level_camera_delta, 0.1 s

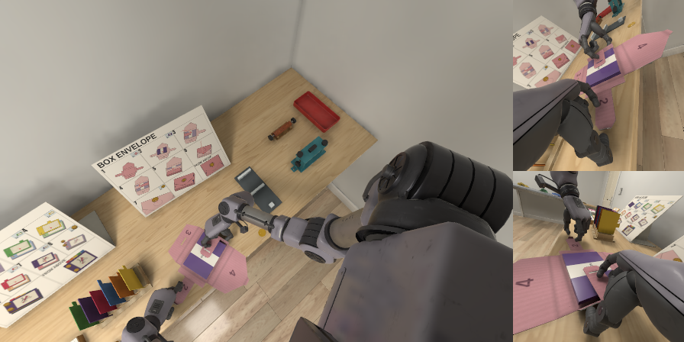R -152 953 88, -2 92 -39, -96 -13 -26, 36, tips 16 11 115, 24 82 116, 5 43 74, -11 40 66, -27 38 59. L -293 958 -110, 1 100 2, -19 2 -98, 32, tips 15 -14 110, 24 -78 111, 5 -43 74, -11 -40 66, -27 -38 59. Base. Camera 1768, 0 93 38, 100 0 0

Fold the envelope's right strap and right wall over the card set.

R500501500500500500499t499500500i500500500m500500499r500500500l500500500 L499504502504500499500t500500500i500500500m500500500r500500500l500500500 B500500500
